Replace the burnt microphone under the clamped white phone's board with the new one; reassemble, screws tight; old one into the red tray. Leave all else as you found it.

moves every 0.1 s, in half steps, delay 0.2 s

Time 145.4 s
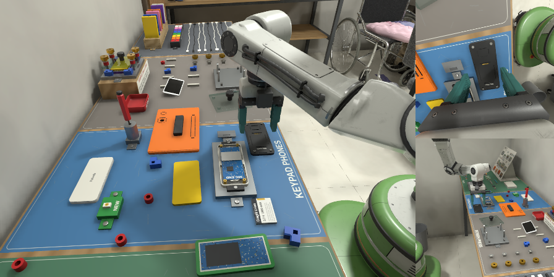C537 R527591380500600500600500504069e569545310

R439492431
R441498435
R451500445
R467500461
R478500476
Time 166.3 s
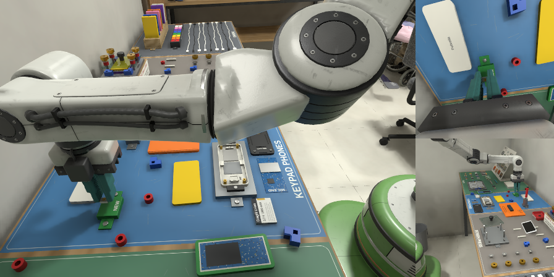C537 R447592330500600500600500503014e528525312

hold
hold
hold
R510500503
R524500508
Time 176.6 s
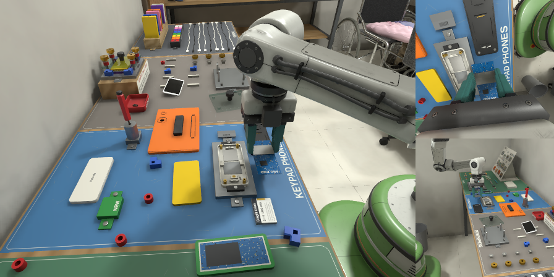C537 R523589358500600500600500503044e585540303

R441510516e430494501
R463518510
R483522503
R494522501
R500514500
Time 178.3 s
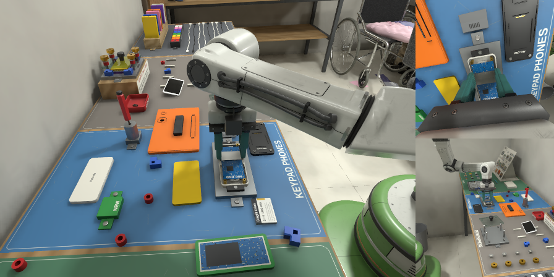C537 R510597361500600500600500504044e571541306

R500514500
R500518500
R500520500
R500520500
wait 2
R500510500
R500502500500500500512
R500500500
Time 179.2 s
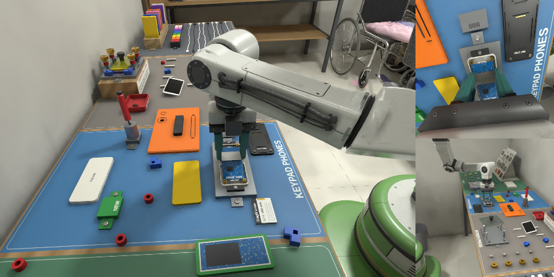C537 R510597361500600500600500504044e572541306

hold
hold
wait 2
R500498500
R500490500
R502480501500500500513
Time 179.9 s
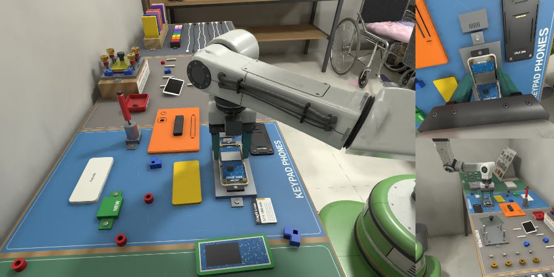C537 R510597361500600500600500504056e572541306

R505468506
R512462514
R528470530
R542484548e499510509
R556496563e500516517
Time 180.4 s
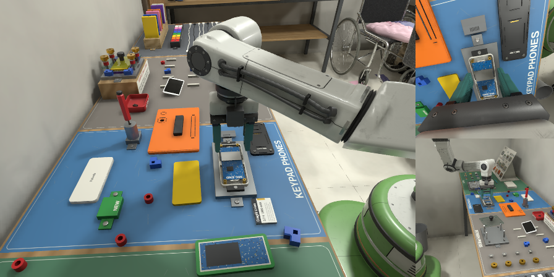C537 R512590363500600500600500504062e571541306

R561500569
R557502564
R547504554
R533508536
R517508520
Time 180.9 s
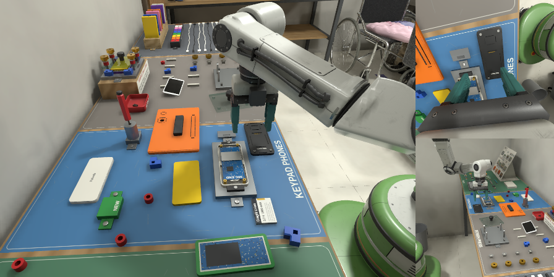C537 R526589379500600500600500504069e571546311

R507506508
hold
hold
R500500500
hold
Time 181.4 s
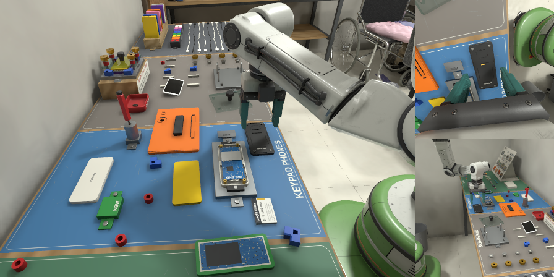C537 R529591383500600500600500504069e571548313

R500506500
R500514500
R500528500
R500540500
R502542501
R500532500
R500520500
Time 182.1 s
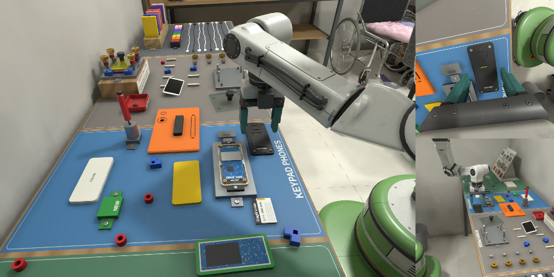C537 R529598383500600500600500504069e573547312

hold
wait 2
R500500500500500500460
R500500500500500500460
R500500500500500500460
hold
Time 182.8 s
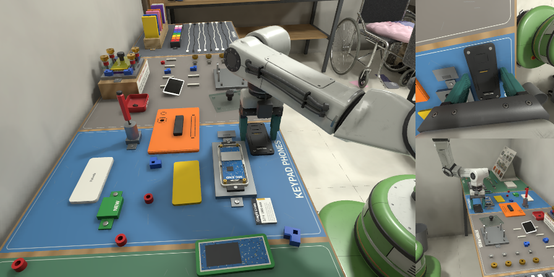C537 R529601383500600500600500504069e573547312

R500498500500500500460
R502498501500500500490
R502500501500500500490
R500500500500500500490
hold
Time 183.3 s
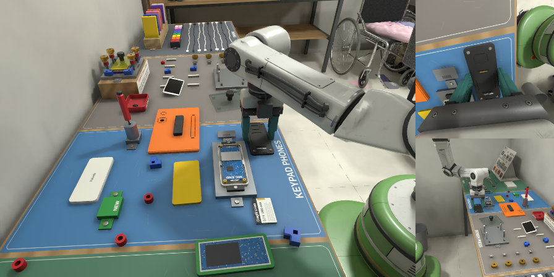C537 R529601383500600500600500504057e573548312

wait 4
R500490500
R500478500
R502458501
R502446501
R500452500
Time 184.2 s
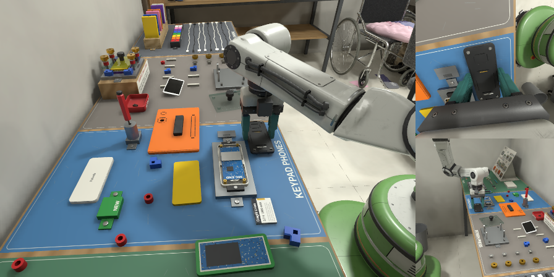C537 R529598383500600500600500504057e572547312

R500466500
R500482500
hold
hold
hold
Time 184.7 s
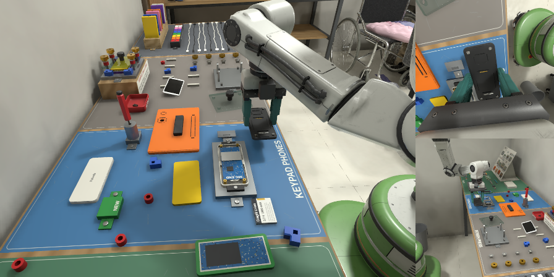C537 R529589383500600500600500504057e571548313

R494500491
R487500481
R474500464
R462500447
R450500429
R445498420
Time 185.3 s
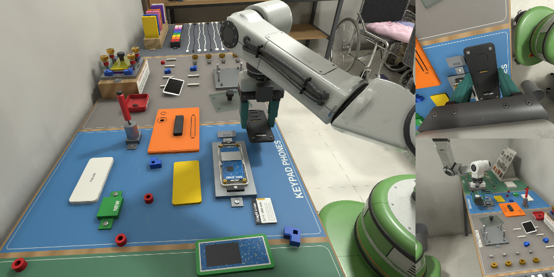C537 R525589377500600500600500504057e572545309

R445500423e502468467
R451502432
R465510450
R479518467
R491524486
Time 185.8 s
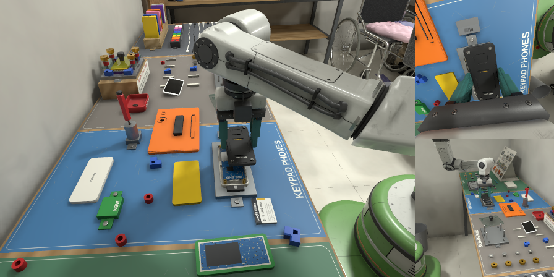C537 R512590359500600500600500504057e573538302

R498522496
R500512503
hold
R500500500
hold
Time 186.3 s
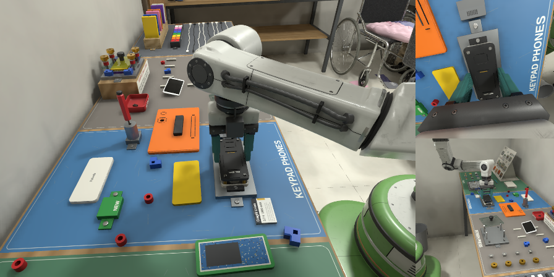C537 R510594356500600500600500504057e574539303

hold
R501502498
R500504497
R500504500
R500504503
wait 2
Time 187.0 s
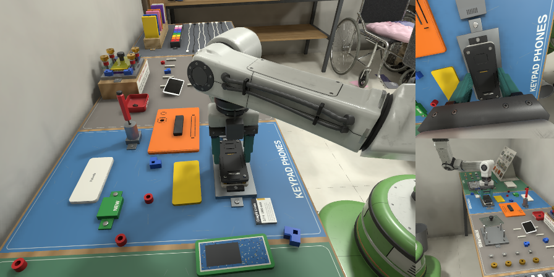C537 R510595356500600500600500504057e574539303

R500500500
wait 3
R501498498
R500498497
hold
R499500502
R500500503
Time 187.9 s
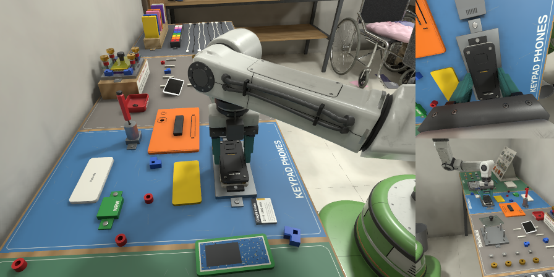C537 R510595355500600500600500504057e574539303

hold
hold
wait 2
R503500500
hold
hold
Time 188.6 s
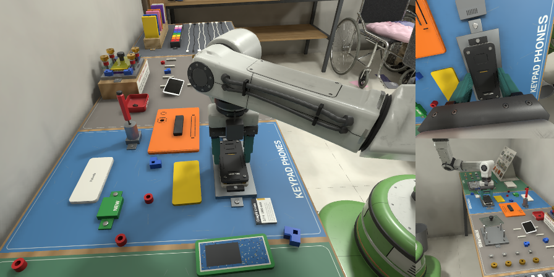C537 R510595356500600500600500504057e574539303

R497498500
hold
hold
hold
hold
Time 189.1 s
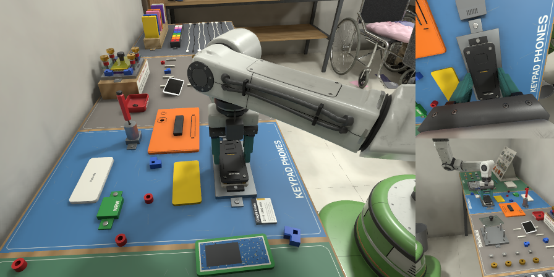C537 R510595356500600500600500504057e574539303

hold
R503500500
hold
hold
R498500499
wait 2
R499498502
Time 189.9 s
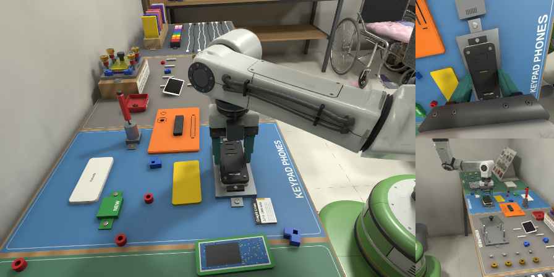C537 R510596356500600500600500504057e574539303

hold
hold
hold
R503500500
hold
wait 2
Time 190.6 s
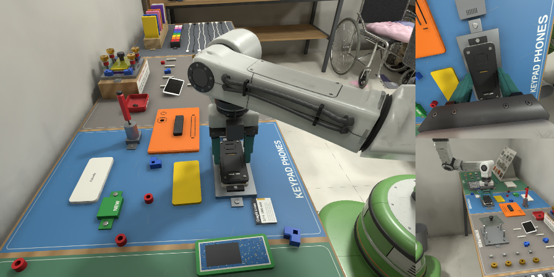C537 R510595356500600500600500504057e574539303

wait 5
R497500500
hold
R500498500
R503498500
hold
hold
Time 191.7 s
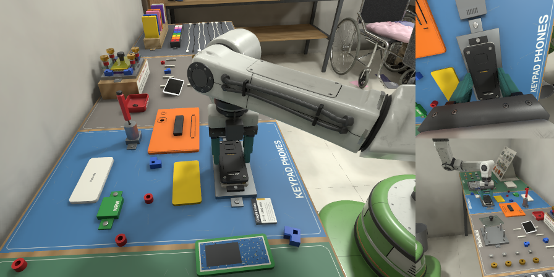C537 R510595356500600500600500504057e574539303

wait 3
R500500503
hold
hold
R500498497
hold
hold
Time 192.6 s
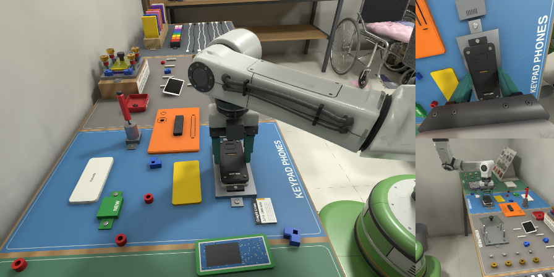C537 R510595356500600500600500504057e574539303

hold
hold
hold
R500500503
hold
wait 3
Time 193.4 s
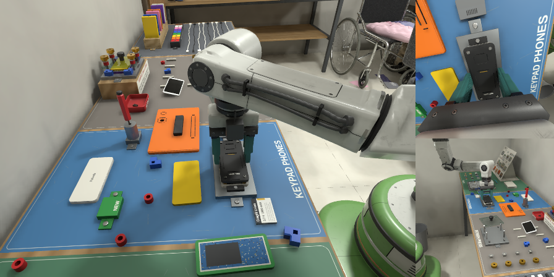C537 R510595356500600500600500504057e574539303

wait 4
R500500497
hold
hold
R500498503
hold
hold
hold
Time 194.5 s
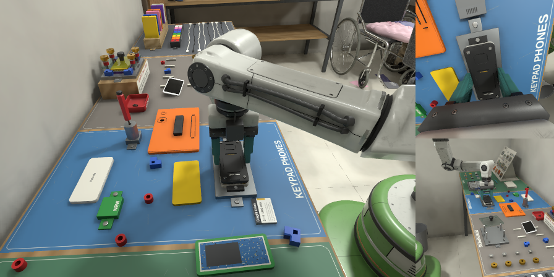C537 R510595356500600500600500504057e574539303

hold
hold
R501500498
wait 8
R499500502
hold
hold
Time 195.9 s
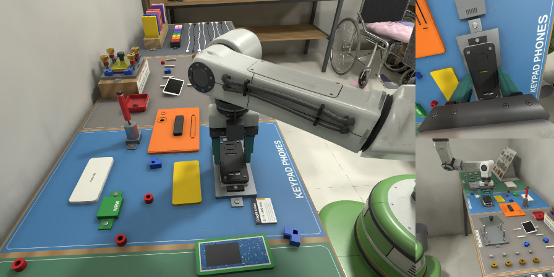C537 R510595356500600500600500504057e574539303

R501498498
hold
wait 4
R500500503
hold
hold
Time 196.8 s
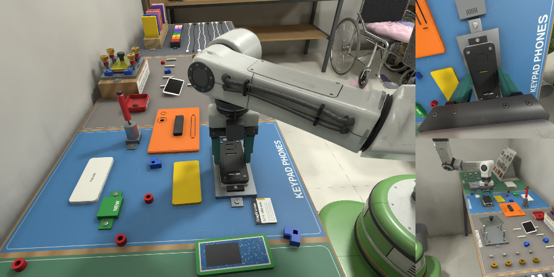C537 R510595356500600500600500504057e574539303

hold
R500500497
hold
hold
hold
hold
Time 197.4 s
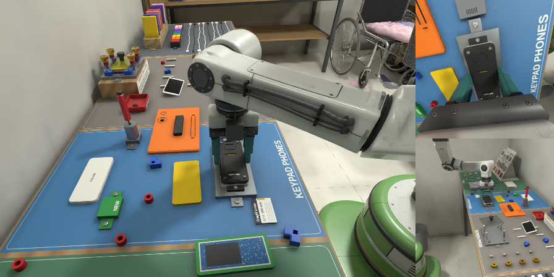C537 R510596356500600500600500504057e574539303

R500498503
hold
hold
hold
R501500498
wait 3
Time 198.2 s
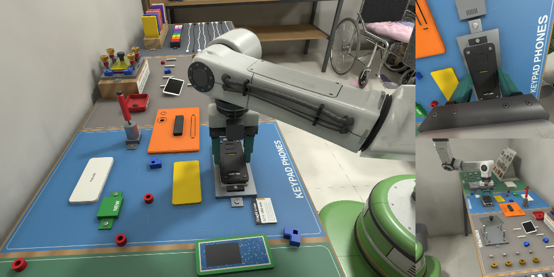C537 R510595356500600500600500504057e574539303

hold
R499498502
hold
hold
hold
R501500498
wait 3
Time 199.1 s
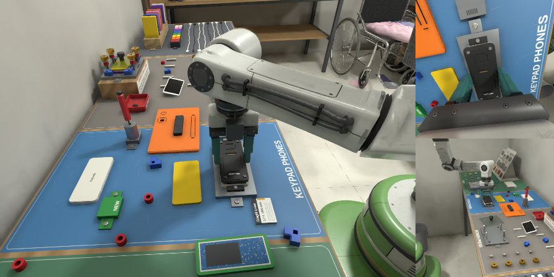C537 R510595356500600500600500504057e574539303

hold
R500500503
hold
hold
R500498497
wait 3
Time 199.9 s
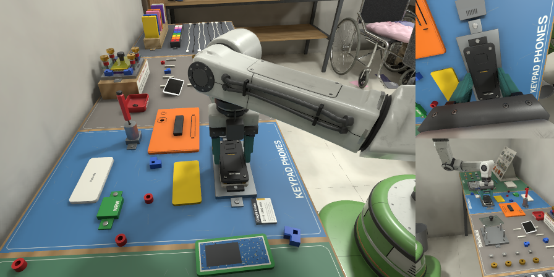C537 R510595356500600500600500504057e574539303

hold
hold
R500500503
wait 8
R500500497
hold
hold
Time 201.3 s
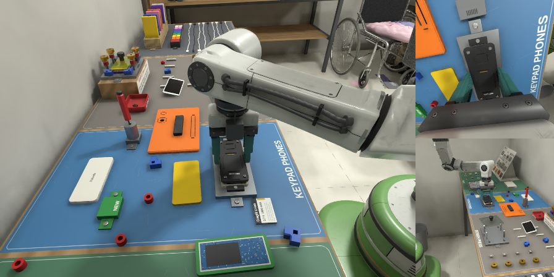C537 R510595356500600500600500504057e574539303

R500498503
hold
hold
hold
hold
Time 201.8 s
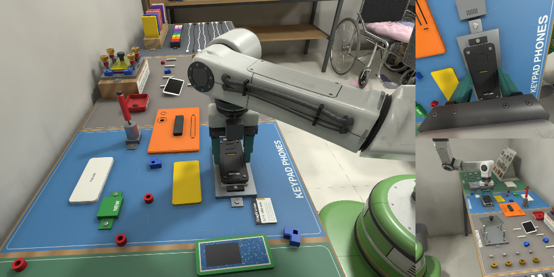C537 R510595356500600500600500504057e574539303

hold
R501500498
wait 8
R500500503
hold
hold
R500498497
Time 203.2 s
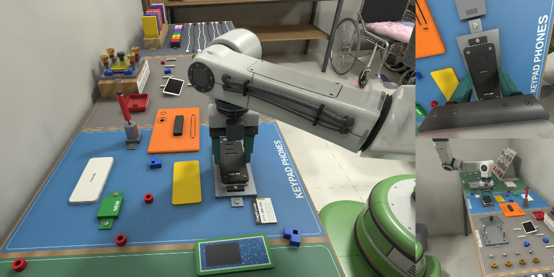C537 R510595356500600500600500504057e574539303

hold
hold
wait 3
R500500503
hold
hold
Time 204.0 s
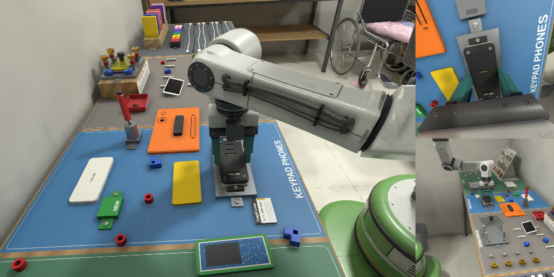C537 R510595356500600500600500504057e574539303

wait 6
R504496495
R505494494
R502496497
R499500502
R496502505
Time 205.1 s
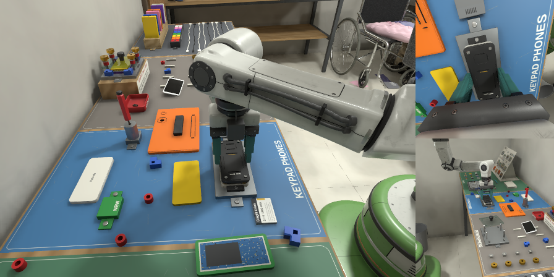C537 R511595355500600500600500504057e575539303

R498502503e494496498
R499502502
hold
hold
hold
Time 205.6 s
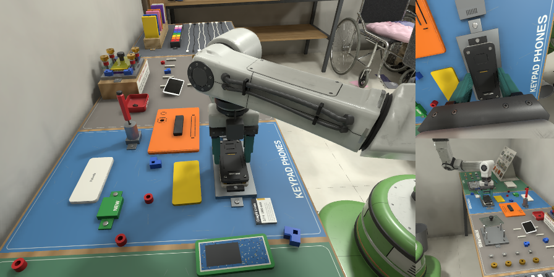C537 R510595356500600500600500504057e574538303

hold
R502496497
R505494494
R502496497
R498500503
R496502505
R498504503
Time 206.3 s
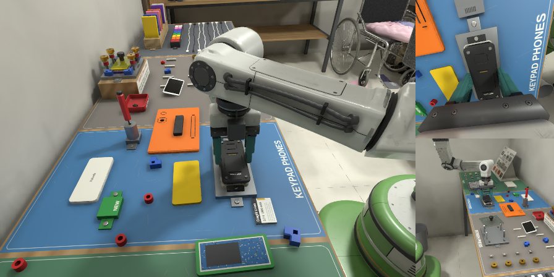C537 R511595355500600500600500504057e574538302

hold
hold
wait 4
R500500503
hold
R502498501
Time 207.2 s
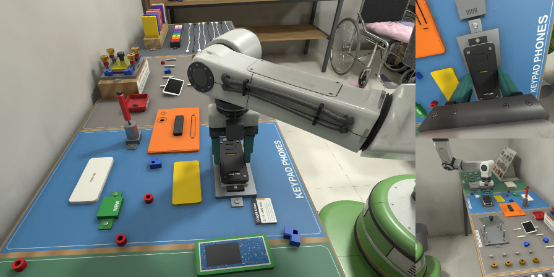C537 R510595356500600500600500504057e574539303

R501498498
hold
hold
hold
hold
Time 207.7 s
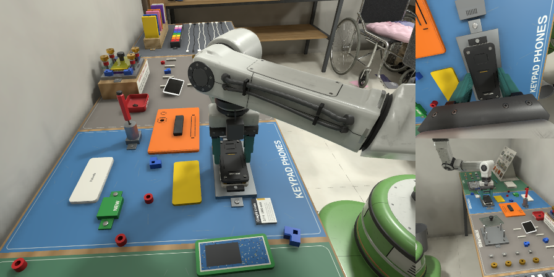C537 R510595356500600500600500504057e574539303

hold
R499500502
hold
R500500500
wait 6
R499498502
hold
R500500500
R501500498
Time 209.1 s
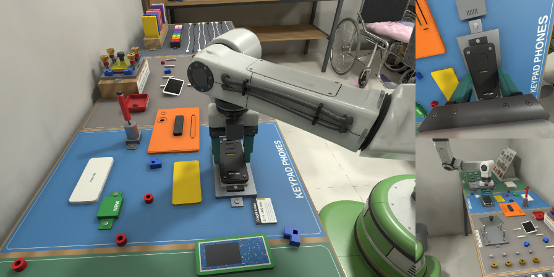C537 R510595356500600500600500504057e574539303

hold
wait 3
R495496506
R493494510
R496496505
R504500498
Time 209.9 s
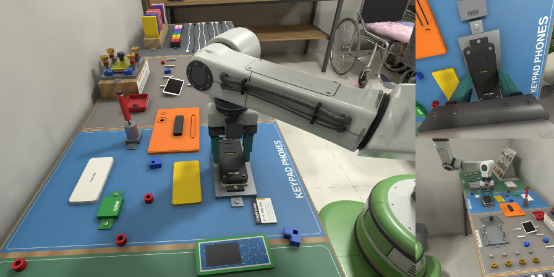C537 R509595357500600500600500504057e573539303

R508502493
R505504494
hold
hold
hold
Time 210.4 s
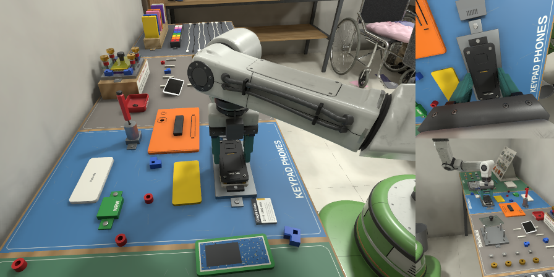C537 R510595356500600500600500504057e574539303

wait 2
R505496494
R508494489
R505496494
R496500505
R494502508
R495504506
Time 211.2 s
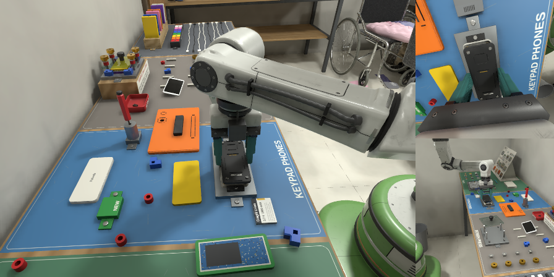C537 R511595355500600500600500504057e575538302

hold
hold
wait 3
R502498501
R502496501
R500498500
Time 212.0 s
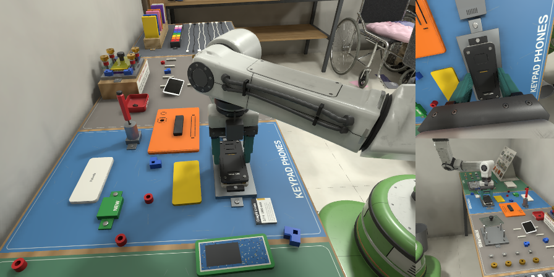C537 R510595356500600500600500504057e574539303

R500500500
R500502500
hold
hold
hold
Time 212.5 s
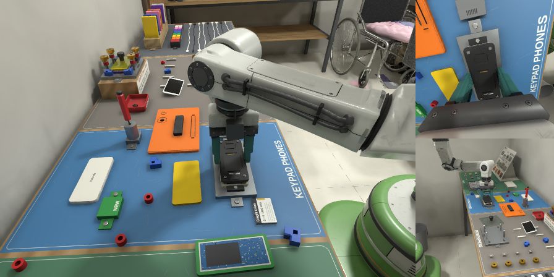C537 R510595356500600500600500504057e574539303

hold
R500504500
R500508500
R500506500
hold
R500500500
hold
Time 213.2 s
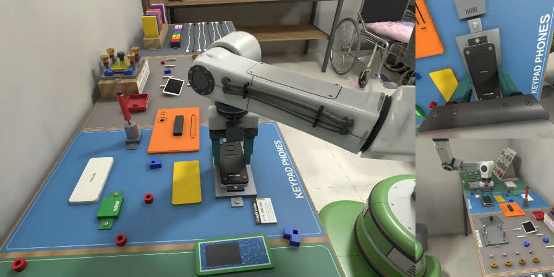C537 R510597356500600500600500504057e574539303

hold
R500504500
R500510500
R500514500
R500518500
R500524500
R500526500
R500526500
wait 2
R500514500
R500502500500500500512
R500500500
